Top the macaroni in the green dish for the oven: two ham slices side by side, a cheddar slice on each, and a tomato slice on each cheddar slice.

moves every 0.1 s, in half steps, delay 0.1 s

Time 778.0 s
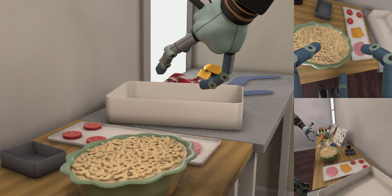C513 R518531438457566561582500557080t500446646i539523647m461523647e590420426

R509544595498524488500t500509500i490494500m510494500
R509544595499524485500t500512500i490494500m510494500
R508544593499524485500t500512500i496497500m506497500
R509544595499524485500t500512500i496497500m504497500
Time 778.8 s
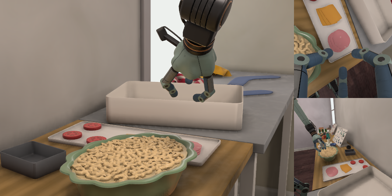C513 R522551480496574568595483525040t500469647i523513646m477513646e568428433

R509546595499524485500t500512497i490494496m510494496
R507546596500524487500t500500502i508504503m493504503
R507548596500522487500
R508550593500522487500i508505503m492505503
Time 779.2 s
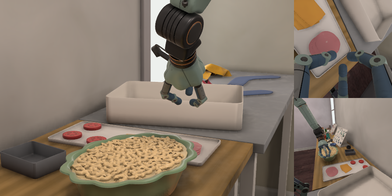C513 R524560500516574566596473508026t500476645i517510645m483510644e556437444

R510556585499518489500
R510562576499512494500
R510560558
R509550534
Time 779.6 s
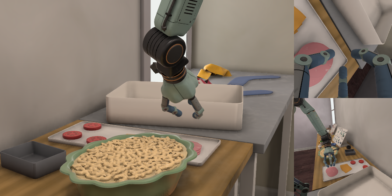C513 R527573518529573562594466497037t500473647i523513646m477513646e547450458

R506530515
R502512504
R500502500
hold
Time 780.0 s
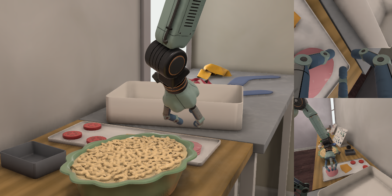C513 R528578521528573562594466497037t500473647i523513646m477513646e544456462

hold
R500512500
R502532499499500498500
R502544499
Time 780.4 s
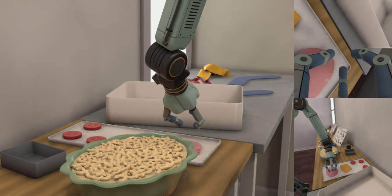C513 R528580521528573562594466497037t500473647i523513646m477513646e543457463

R502544499
R502530499
R502514499
hold
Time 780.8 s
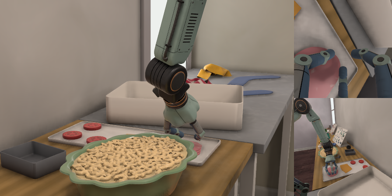C513 R528588521529573562594465497037t500473647i523513646m477513646e540463465

hold
R499500498
R497504499501500502500
R497510499
R499512498501502502500
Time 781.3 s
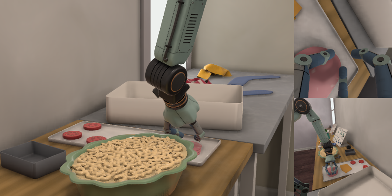C513 R528588521528573562594466497037t500473647i523513646m477513646e539464465

R499512498
R500510500
R500510500
R500500500
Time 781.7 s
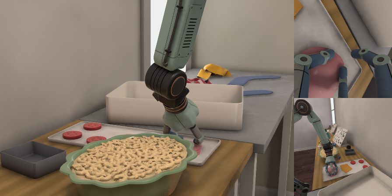C513 R528591521528573562594467496037t500474647i523513646m477514646e538466465

hold
hold
hold
Rt500499500m499500500
hold
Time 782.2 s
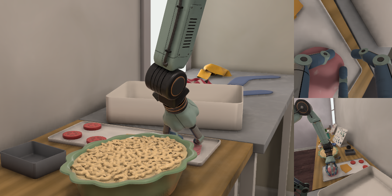C513 R528591521528573562594467496037t500473647i523513646m477514646e538466465

hold
R500502500
R500506500t500499500m498500501
hold
Rm498499501
hold
Rt500498501m497499501
Rt500503501i496498500m502497501
Rm503497500
R499506498t500504500i496497500m504497500
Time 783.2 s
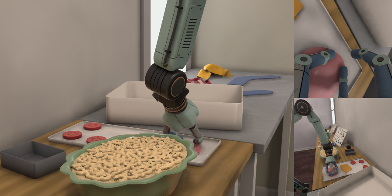C513 R528591521528573562594467496034t500475647i522513647m479514647e538466465

R499506498t500505500i496497500m504496500
R501506497t500505500i496497500m504496500
R501506497t500504500i496498500m504496500
R499508498t500505500i495498500m504496500
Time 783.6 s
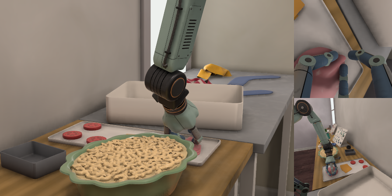C513 R527591520528573562594467496022t500481646i517509647m484511647e538466465

R498508496t500504500i495498500m504496500
Rt500504501i496497500m503496500
R499506498t500504501i495497500m503496500
R499508498t500504501i495497500m503495500
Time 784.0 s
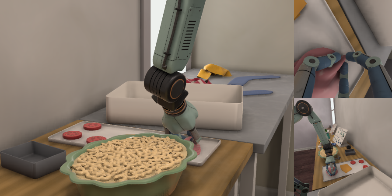C513 R527592520528573563594467496011t500487646i512507647m489509647e537467465

Rt500505500i495497500m504495500
R502506499t500505500i495497500m504495500
Rt500501500i494497499m505494499
Ri493496499m501496499
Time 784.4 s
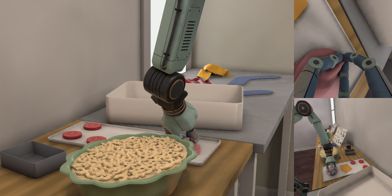C513 R527592519528573563594467496005t500491647i509505648m491509648e537467464

Rt500500499i493495498
Rt500502499i494496498m503495498
Rt500506497i492495494m508492495
Rt500510495i487492491m513489492
R503500501t500513493i484491488m517487489
R502492499
